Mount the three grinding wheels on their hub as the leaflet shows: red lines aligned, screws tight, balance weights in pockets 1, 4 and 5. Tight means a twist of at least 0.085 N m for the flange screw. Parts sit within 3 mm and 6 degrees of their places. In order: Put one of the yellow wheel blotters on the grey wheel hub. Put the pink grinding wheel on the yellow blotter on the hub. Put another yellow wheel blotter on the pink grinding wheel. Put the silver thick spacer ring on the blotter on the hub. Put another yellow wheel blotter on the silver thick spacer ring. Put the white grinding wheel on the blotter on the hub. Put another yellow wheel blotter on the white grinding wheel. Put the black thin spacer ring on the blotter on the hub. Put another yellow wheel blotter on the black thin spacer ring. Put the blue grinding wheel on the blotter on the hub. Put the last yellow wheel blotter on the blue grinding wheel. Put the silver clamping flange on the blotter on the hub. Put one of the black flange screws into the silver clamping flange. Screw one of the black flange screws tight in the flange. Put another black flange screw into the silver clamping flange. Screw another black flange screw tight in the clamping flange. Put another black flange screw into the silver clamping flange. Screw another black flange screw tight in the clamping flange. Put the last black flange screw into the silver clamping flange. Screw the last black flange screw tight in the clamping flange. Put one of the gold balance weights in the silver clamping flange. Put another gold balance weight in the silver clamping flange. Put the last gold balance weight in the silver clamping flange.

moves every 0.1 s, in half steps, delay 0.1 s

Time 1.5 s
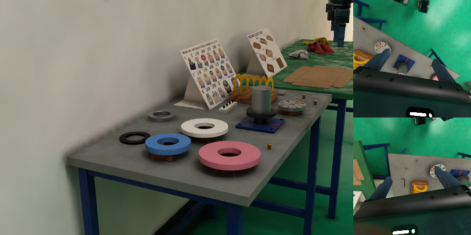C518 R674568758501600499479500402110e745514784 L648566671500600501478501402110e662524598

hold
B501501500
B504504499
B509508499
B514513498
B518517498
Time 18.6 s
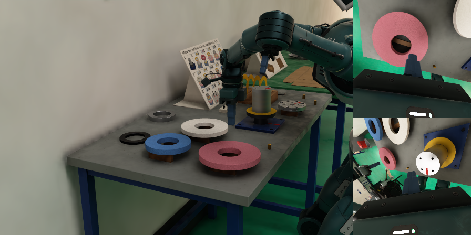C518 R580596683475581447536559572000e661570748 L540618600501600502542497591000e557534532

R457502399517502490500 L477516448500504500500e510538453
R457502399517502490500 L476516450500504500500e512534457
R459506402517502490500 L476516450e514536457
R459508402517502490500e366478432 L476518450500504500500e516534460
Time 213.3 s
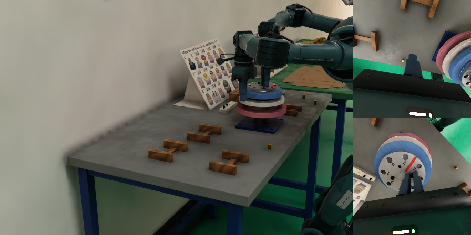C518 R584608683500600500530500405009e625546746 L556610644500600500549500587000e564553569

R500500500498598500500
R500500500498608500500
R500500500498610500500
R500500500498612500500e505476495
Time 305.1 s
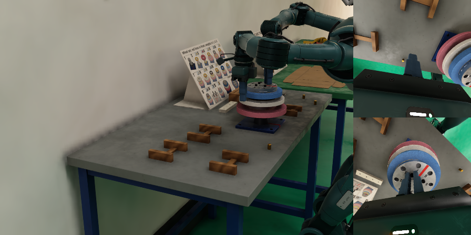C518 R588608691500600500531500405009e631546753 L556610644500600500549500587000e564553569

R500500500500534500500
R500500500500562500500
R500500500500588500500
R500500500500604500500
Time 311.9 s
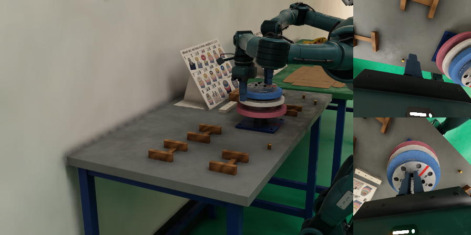C518 R588608691500600500534500406009e631546753 L556610644500600500549500587000e564553569

R500500500500524500500
R500500500500548500500
R500500500500576500500e503480494
R500500500500598500500
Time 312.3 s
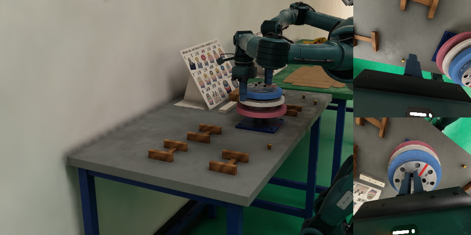C518 R588608691500600500517500401009e631545753 L556610644500600500549500587000e564553569

R500500500498608500500
R500500500498610500500
R500500500498610500500
R500498500500612500500e503476492
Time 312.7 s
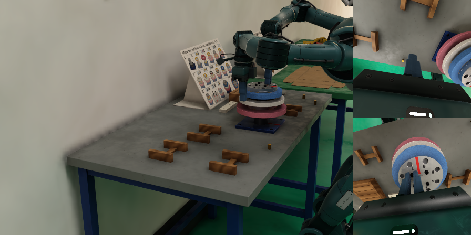C518 R588608691500600500446500416009e632541752 L556610644500600500549500587000e564554569

R500498500500612500500
R500498498500610500500
R500498498498610500500e506472489
R500498498498612500500
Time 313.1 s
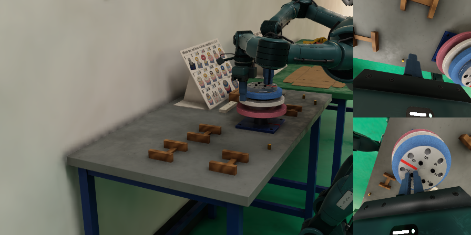C518 R588608691500600500402500481009e632537750 L556610644500600500549500587000e564553569

R500498498500612500500
R500498498500610500500
R500498498500610500500
R500498498498612502500e506470485
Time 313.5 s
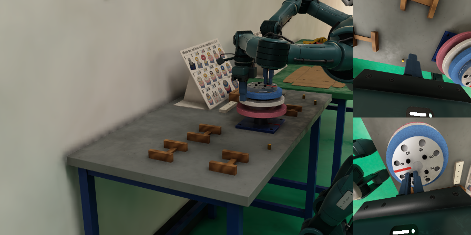C518 R588608691500600500418500558009e633531748 L556610644500600500549500587000e564554569

R500498498498612502500
R500498498498610500500
R500498498500610500500
R500498498500612500500e508466473
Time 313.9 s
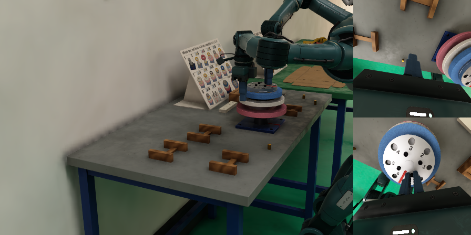C518 R589608691500600500484500599009e634526745 L556610644500600500549500587000e564553569

R500498498498612500500
R500498498498610500500
R500498498498612500500
R500498498500612500500e507464461
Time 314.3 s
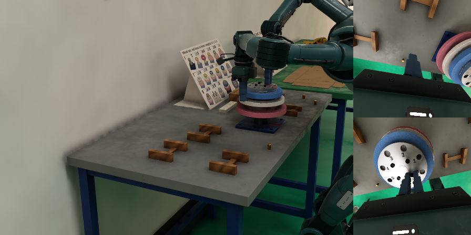C518 R589608691500600500561500580009e636519739 L556610644500600500549500587000e564554569

R500498498500610498500
R500498498498608500500
R500498498498590500500
R500498498498564500500
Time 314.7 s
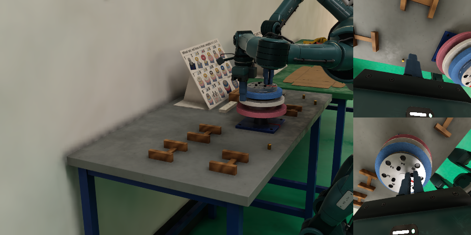C518 R589608691500600500599500512009e638512732 L556610644500600500549500587000e564554569

R500496498500534500500
R500496498500512500500
hold
hold
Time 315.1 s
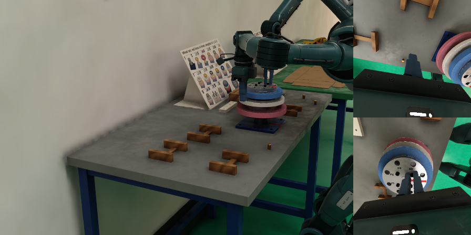C518 R589608691500600500598500481009e638510728 L556610644500600500549500587000e564554569

R500496498500476500510
R500498498500450500509
R500498498500422500500
R500500500500400500500
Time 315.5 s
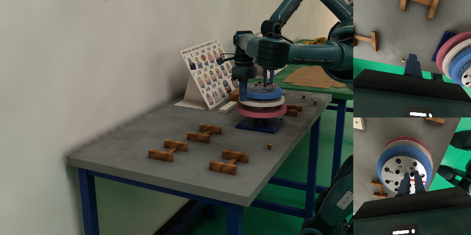C518 R588608691500600500600500497017e638511730 L556610644500600500549500587000e564554569

R500500502500390500500
R500500502502388500500
R500500500502388500500
R500500500502388500500e493528525
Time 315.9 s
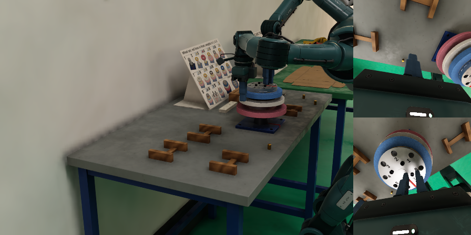C518 R589608691500600500574500567018e636518738 L556610644500600500549500587000e564554569

R500500500500390500500
R500502500500390500500
R500502502502388500500
R500500502502388500500
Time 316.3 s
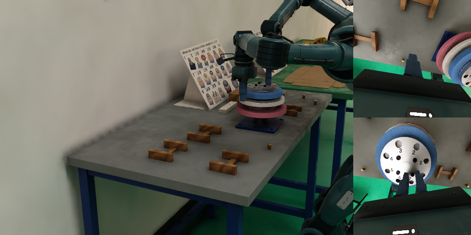C518 R589608691500600500503500600018e635525744 L556610644500600500549500587000e564554569

R500500500500388500500e496526516
R500500500500388500500
R500500500500390500500
R500500500500388500500
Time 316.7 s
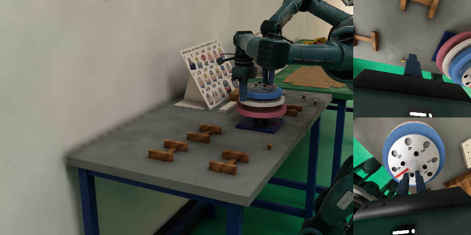C518 R588608691500600500430500571018e633530747 L556610644500600500549500587000e564554569

R500500500502388500500e495522509
R500500500502388500500
R500502498500388500500
R500502500500388500500
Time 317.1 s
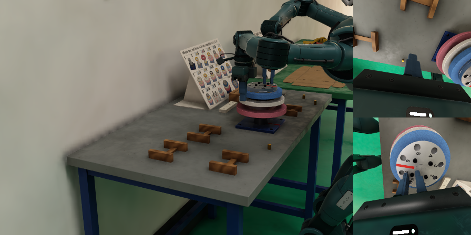C518 R589608691500600500400500499018e632536750 L556610644500600500549500587000e564554569

R500500500502390500500e497516506
R500500500502388500500
R500500500500388500500
R500500500500388500500
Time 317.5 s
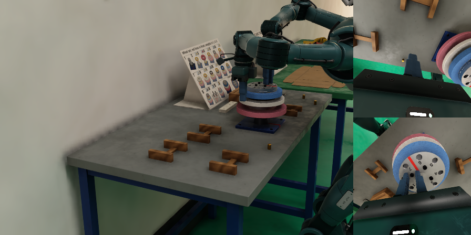C518 R588608691500600500432500427018e632540751 L556610644500600500549500587000e564554569

R500500502502390500500e497514504
R500500500502392500500
R500500500500410500500
R500500500500434500500
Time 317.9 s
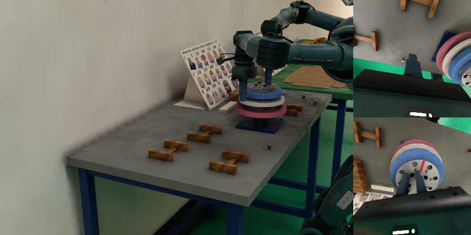C518 R588608691500600500505500400018e631544753 L556610644500600500549500587000e564553569

R500500500500466500500
R500500500502488500500
hold
hold
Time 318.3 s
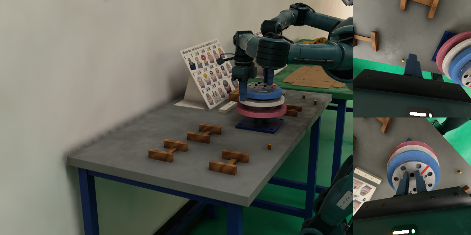C518 R588608691500600500535500406018e631546753 L556610644500600500549500587000e564553569

R500500500500500500483
hold
hold
hold
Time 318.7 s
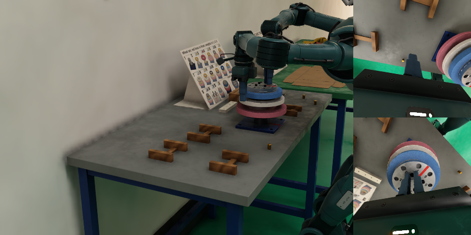C518 R588608691500600500535500406009e631546753 L556610644500600500549500587000e564553569

hold
hold
R500502500500514500500
R500502500500534500500
R500502500498562500500e503486496
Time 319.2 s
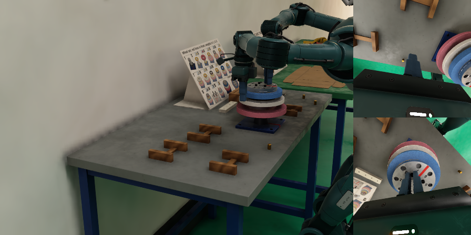C518 R588608691500600500532500405008e631546753 L556610644500600500549500587000e564553569

R500500500498590500500
R500500500498608500500
R500500500500614500500
R500500500500614500500e501480492
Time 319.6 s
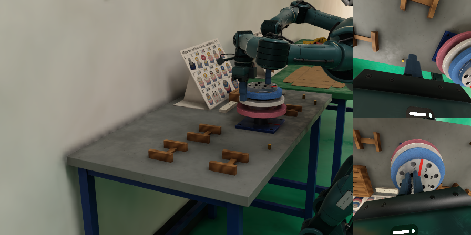C518 R588608691500600500474500403008e631543752 L556610644500600500549500587000e564554569

R500500500498614500500
R500500500498614500500
R500500500498614500500e505472491
R500500500500612500500
